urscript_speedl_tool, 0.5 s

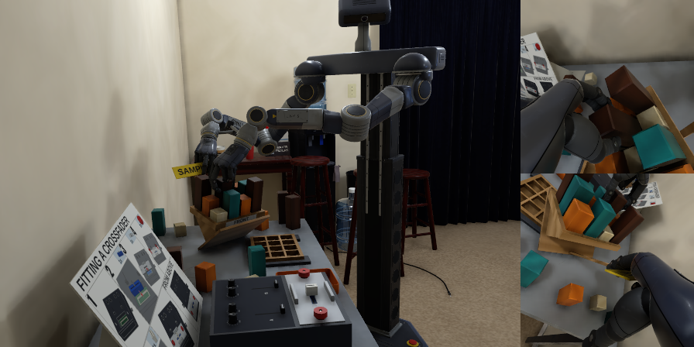R -205 343 1576, -14 98 -10, 4 -10 -99, 96, tips 15 -12 123, 24 106 124, 2 107 124, -10 41 67, -21 39 60. L -129 327 1334, -11 99 12, 72 0 69, 32, tips 14 -24 124, 25 -71 125, 7 -72 126, -10 -43 56, -22 -42 51. Base. Camera 1378, -1 21 98, 100 4 0

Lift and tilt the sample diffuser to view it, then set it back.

speedl(in_tool([0.104, -0.093, -0.033, 0.01, 0.01, 0.03]), a=5) # right
rq_move(0) # right
set_thumb([0.000, 0.000, 0.000]) # right
set_index([0.000, 0.000, 0.000]) # right
set_middle([0.000, 0.000, 0.002]) # right
set_ring([-0.001, -0.002, -0.001]) # right
set_little([0.000, 0.000, 0.000]) # right
speedl(in_tool([0.000, 0.001, -0.002, 0.00, 0.01, 0.00]), a=5) # left
rq_move(209) # left
set_thumb([0.000, 0.000, 0.000]) # left
set_index([0.000, 0.000, 0.000]) # left
set_middle([0.000, 0.003, -0.001]) # left
set_ring([0.000, 0.000, 0.000]) # left
set_little([0.000, 0.000, 0.000]) # left
set_base([0.000, 0.000, 0.000])
